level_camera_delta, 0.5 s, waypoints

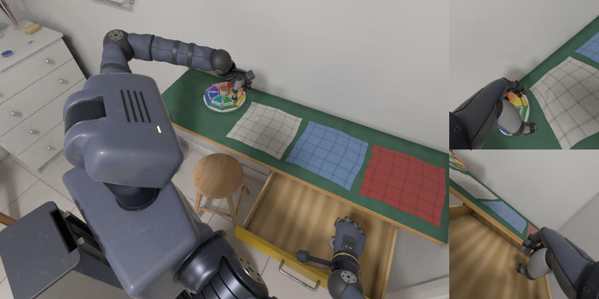R 305 767 250, 19 90 38, 41 -43 80, 24, tips 15 27 124, 21 66 125, 4 66 125, -13 66 121, -27 69 109. L 34 656 764, -1 100 -3, -56 -3 -83, 65, tips 15 -7 124, 23 -87 125, 7 -87 126, -10 -40 66, -22 -39 59. Base. Camera 1643, -4 80 60, 100 5 0

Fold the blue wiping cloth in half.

R529479556480495512499t500500500i500500500m500500500l500501500 L500500500500500500501t500500500i500500500m500500500r500500500l500500500 B500500500
